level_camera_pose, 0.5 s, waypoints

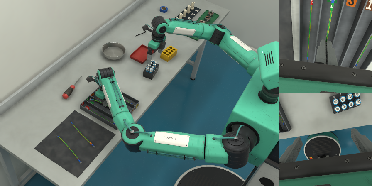R 192 1152 1362, 0 100 0, 54 0 84, 110. L -59 1302 1129, 0 100 0, 54 -1 84, 1. Camera 1364, 7 73 68, 100 -9 0
R548788590500600500554500584110 L485825532500600500554499584001

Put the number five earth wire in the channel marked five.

L485836532500600500554499584000
